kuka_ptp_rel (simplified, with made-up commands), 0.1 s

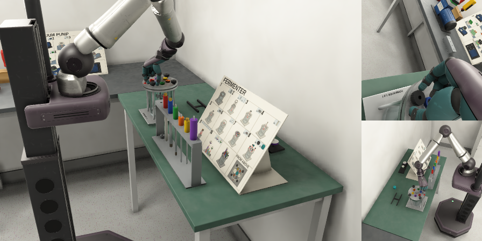R joints 8 49 47 102 5 50 -115, 372 278 196, 5 8 -100, -76 65 1, 17, tips 15 24 125, 15 69 125, 7 43 73, -10 40 66, -21 39 59. Torso joints 801. Base. Camera 75 -1169 711, 26 86 -43, 96 -28 0

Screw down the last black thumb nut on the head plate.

PTP_REL {A1 -0.03, A2 0.15, A3 -0.54, A4 -0.76, A5 0.09, A6 0.92, A7 -0.17}
GRIP(16.7)
